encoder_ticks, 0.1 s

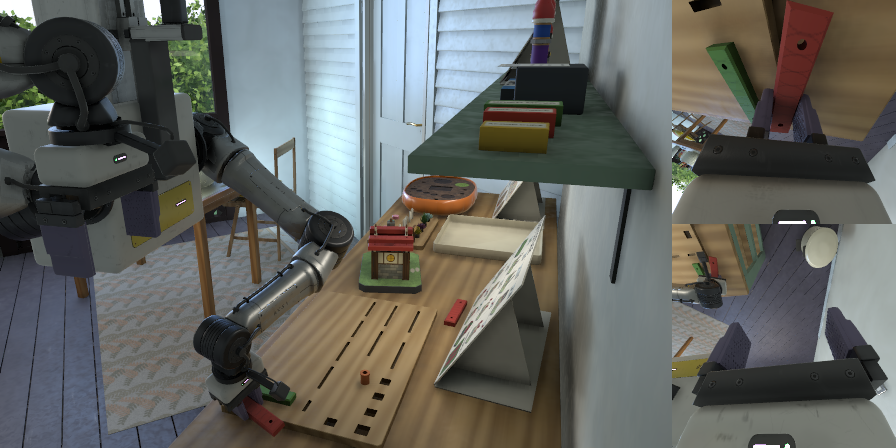R joints 16 119 3 125 124 -89 31, 312 -414 501, 0 0 -100, 0 -100 0, 94. L joints 60 -6 -109 98 63 -97 85, 270 -87 45, 3 30 -95, -43 -86 -29, 27. Torso joints 555. Base. Camera 664 -821 690, -26 91 -34, 96 27 -2
2227,3406,2082,3468,3464,1031,2404,94,2735,1980,805,3159,2764,942,3020,27,555,0,0,2048

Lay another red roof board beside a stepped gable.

2227,3404,2080,3470,3462,1033,2405,94,2759,2026,816,3226,2772,934,3044,0,557,0,0,2048
